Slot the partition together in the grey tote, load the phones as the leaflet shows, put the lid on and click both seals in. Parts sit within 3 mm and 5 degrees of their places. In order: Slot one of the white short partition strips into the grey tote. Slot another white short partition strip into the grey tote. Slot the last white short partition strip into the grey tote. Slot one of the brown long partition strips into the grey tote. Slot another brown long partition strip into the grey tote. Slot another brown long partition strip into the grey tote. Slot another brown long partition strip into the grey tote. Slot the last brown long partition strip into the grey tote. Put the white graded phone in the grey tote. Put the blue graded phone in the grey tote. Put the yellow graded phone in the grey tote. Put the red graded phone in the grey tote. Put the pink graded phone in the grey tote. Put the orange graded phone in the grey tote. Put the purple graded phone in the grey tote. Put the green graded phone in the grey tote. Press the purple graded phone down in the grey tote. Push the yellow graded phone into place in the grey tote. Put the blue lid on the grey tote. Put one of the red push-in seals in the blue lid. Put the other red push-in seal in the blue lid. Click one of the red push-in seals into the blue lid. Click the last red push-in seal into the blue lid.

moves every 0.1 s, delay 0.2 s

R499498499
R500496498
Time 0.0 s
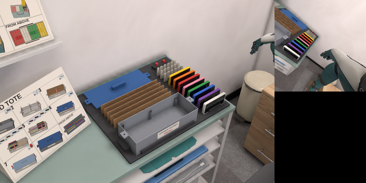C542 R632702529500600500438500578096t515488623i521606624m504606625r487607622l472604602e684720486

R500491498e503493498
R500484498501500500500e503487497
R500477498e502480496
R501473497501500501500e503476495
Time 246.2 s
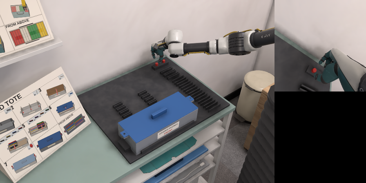C542 R522761608497600505442494582016t515525624i516567625m506544574r490540566l479539559e610699550

R501501499t501508498i501493498m500500499r500500499l500500499
Rt499491503i498510503m500500502r500500501l500500501
R502499498m500500501
hold
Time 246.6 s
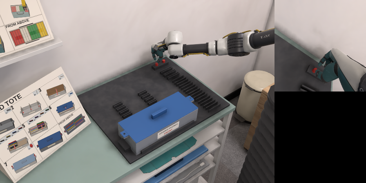C542 R522762608497600505442494582005t516532623i516560624m506544573r490540565l479539559e609699549

Rt500497500
hold
R501498499i500501500
hold
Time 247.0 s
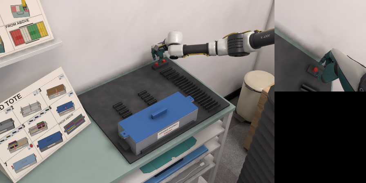C542 R522763608497600505442494582014t515526624i515566626m506544574r490540566l478539560e609699549

hold
R502503497
R502508496
R502511497
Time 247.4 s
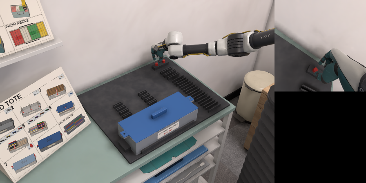C542 R522763608497600505443494582014t515526624i515567626m506544574r490540566l478539560e609699548

R501509499
R501505499
hold
hold
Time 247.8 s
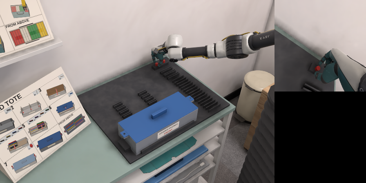C542 R522767608497600505442494582014t515526624i515567626m506544574r490540566l478539560e607700546

hold
hold
hold
R502497499
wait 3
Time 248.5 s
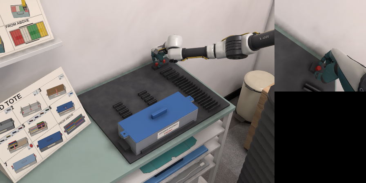C542 R522768608497600505442494582014t515526624i515567626m506544574r490540566l478539560e607700545

Rt500504500i500495500
hold
Rt500504500i500494500
Rt500504500
hold
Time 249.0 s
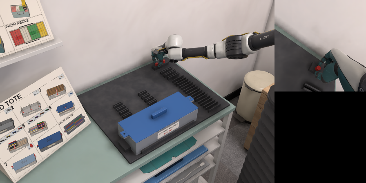C542 R522768608497600505442494582010t515529624i515564626m506544574r490540566l478539560e607700546

Rt500499500i500498499
Rt501511497i502486496m500500498r500500499l501500499
Rt502519493i504479492m500500497r500500497l501500497
Rt502516495i503485495m500500497
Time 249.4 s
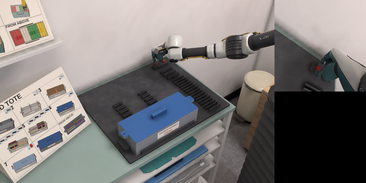C542 R522768608497600505442494582006t515531624i515561626m506544574r490540566l478539560e607700546

Ri502487495m500500497r500500497l501500497
Rt502513496i501488495m500500497r500500497l501500497
Rt502512496i501489496m500500497
Rt501511497i501490497m500500497r500500497l500500498
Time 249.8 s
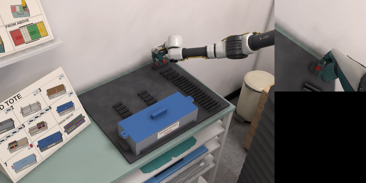C542 R522768608497600505443494582003t515532624i516558625m506544570r490540563l479539556e607700546

Rm500500497r500500497l500500498
R502491499m500500497
R502480499t501509497m500500497r500501498l500501498
R498472491500498500500t501508498i501492497m500500497
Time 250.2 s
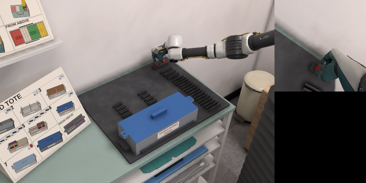C542 R522768608497600505442494582004t515533624i516558625m506544567r490540559l479539554e607700546

R492472475500494500500t501506498i501493497m500501498
R486477460500489500500i501494498r499501499l500501499
R482483449500486500500t501508498i501493498
R480488445500485500500t502513496i502489496r499502499l500501500
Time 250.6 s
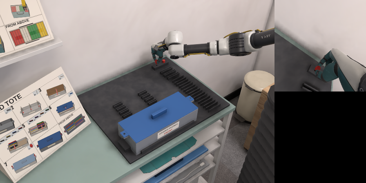C542 R520759602496600505439494579005t515532624i516558625m507545564r491541558l479540552e613700551

R479490443500485500500t502519493i503482492
R479490444499484500500t502518494i503482493
R479490444499484500500t502519494i503481493r500501499
R479490444500484500500t503521492i504479491m500500499l500500499
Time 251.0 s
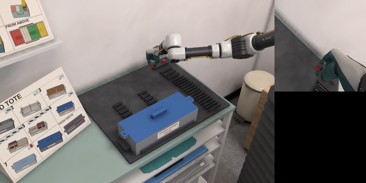C542 R514755585495600505426493567004t515533624i516558625m507545563r490542557l478541551e614703548

R478490443500485500500t502520493i503480492
R478490443500485500500t502516495i503484494
R479490444500485500500t501513496i502487495
R480490445500484500500t501510497i502489496
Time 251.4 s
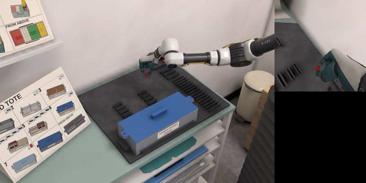C542 R505752563495600503414494550003t516533624i516558625m507545563r490543556l478541551e610707539

R480490445499484500500t501508498i501492497
R479490445499484500500t501507498i501493498
R479490444499485500500t501507498
R480490444500484500500t501509498i501492498
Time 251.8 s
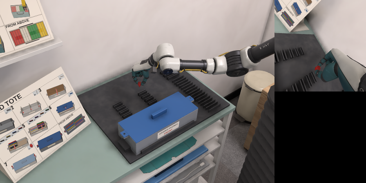C542 R497748542494600502405494531004t515532624i516558625m507545563r490543556l478541551e603710527

R482490443500484501500i501491497
R484490443500483501500t501508498
R487491443500482500500t501506498i501493498
R490492442500480500500t501504499i501496499m500500501r500500501l501500501
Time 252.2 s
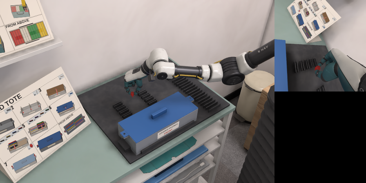C542 R489745520494600501401494511004t516533624i516559626m507545562r490543556l478541551e595709514

R494494443500480500500t500503499m500499503r500499502l501500502
R496494443499479500500r500499503l501499503
R496494444500480500500t500504499i500496499m500499503
R496494445500480501500t500505499
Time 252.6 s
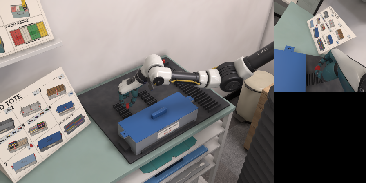C542 R484743498494600499401494486005t516532624i516559626m507545564r490543557l478541552e590707502

R496496445500480500500t501506498i501495498m500500501
R497501455499483500500t501507498i501494498
R499508470499489500500t501505499
R501512485500494500500t500509498i501491497
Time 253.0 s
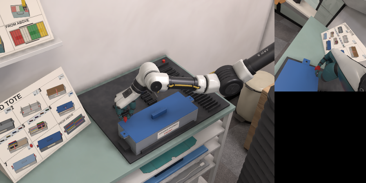C542 R482742477494600498409494459004t516532624i516559626m507544566r490542559l479540554e585703491

R501507494t501514496i502486495m500501499r500500499l500501499
Rt501515495i502485495m500501498r500501498l500501498
Rt501513496i502486496m500501498
Rt501511497i502488496m500500498r500501498
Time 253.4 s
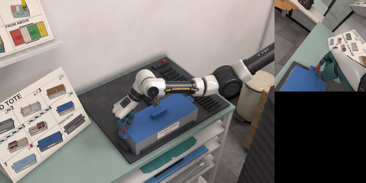C542 R481745469495600497414494450004t516533624i516558625m507544566r490542559l479541553e583699487

Rt501509498i502490497m500500498
Rt500507498i501492497
Rt501505499i501495499m500500501
Rt500504499i500496499m500500502r500499501l501500501
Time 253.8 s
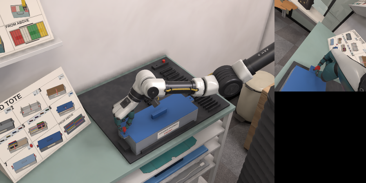C542 R481745469495600497414494450004t516532624i516558626m507545563r490543557l478541552e583700487

R501498500t500503499i500497499m500499504r500499503l501499502
Rm500499504r500498504l501499503
Rt500502499i500497499m499499504l500499503
Rt500502500m499500503r500499503l500499503
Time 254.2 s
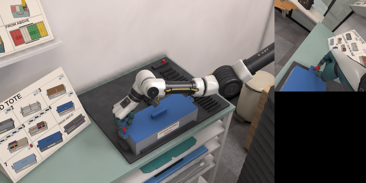C542 R481746469495600497414494450005t515532624i516559626m507544565r490542558l479541552e583700487

R501499499
R501501499t501506499i501495499m500500501
R501504498t501505499i501496499
R501507498t500504499i500497499r500500499l500500499
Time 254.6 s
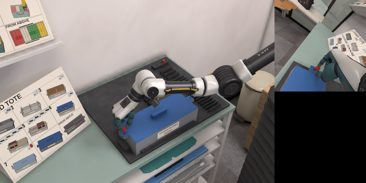C542 R481746469495600497414494450005t515531625i516559626m506544569r490541562l479539556e583699487

R501508498t500503499
R501508499t500502499i500498499r500500501l501500500
R502507499m500500501l501500501
hold
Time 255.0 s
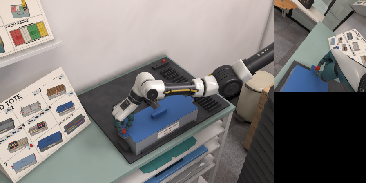C542 R481748469495600497414494450005t515532625i516559626m506543570r490541562l478539556e583699487

Rt500505499i500496499l500500501
R502500500t501510498i501492498m500500499r500500499l500501499
Rt501514496i502487496m500500497r500500497l500501498
Rt501512497i502488496
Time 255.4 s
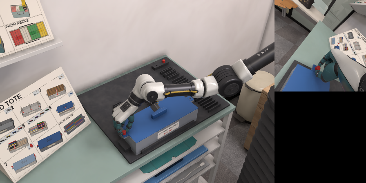C542 R481750468495600497414494450005t515532624i516559626m506544571r490541563l479539557e583699487

Rt501505498i501494498m500500499r500500499
Rt500499500i500501500m500500502r500500502l500500501
Rt500497500i500503500
Rt500495500i499505500
Rt500492500i499509499m500500501r500500502l500500501
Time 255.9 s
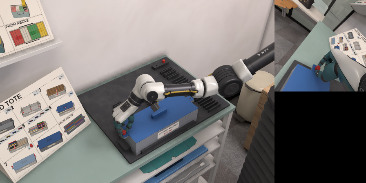C542 R481751469495600497414494450004t515532624i516559626m506544569r490541561l479540555e583699487

Rt500492501i499507500m500500502r500500502l500500502
Rt500491501m500500502r500500502
Ri500501500m500500502r500500502
Rt499493501m500500502l500500501
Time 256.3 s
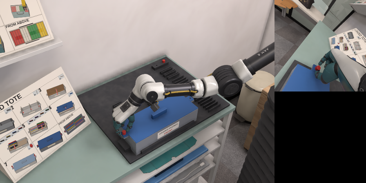C542 R481751469495600497414494450013t515528624i515567625m506544571r490541564l478540557e583699487

Rr500499501
hold
Rl501499501
R502493502500501500500
R503482507500503500500
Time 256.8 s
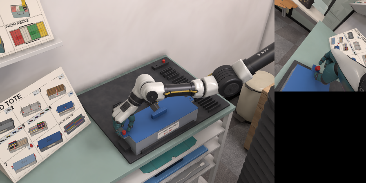C542 R481750468495600497414494450018t515523624i515568625m506544574r490540566l478540558e583699487

R503476521500508500500t500501500
R505481538500514500500t501505500
R507490551500519500500t501506499
R508496556500521500500
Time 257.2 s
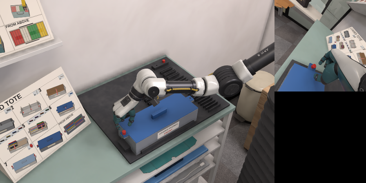C542 R482745474495600497410494456020t515521625i515568625m506544574r490540566l479539559e584701488

R507498557500521501500t500502500
R507499557500521501500
R510500557500521500500
R513500558501520500500
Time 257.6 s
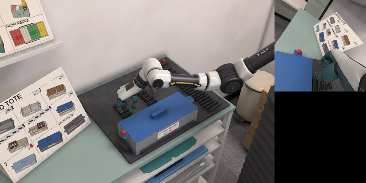C542 R484744496494600498402494482015t515526624i515568625m506544574r490540566l479539559e589706499

R518501559501519500500
R521502559501518500500
R525503557500516500500
R526503555500515500500
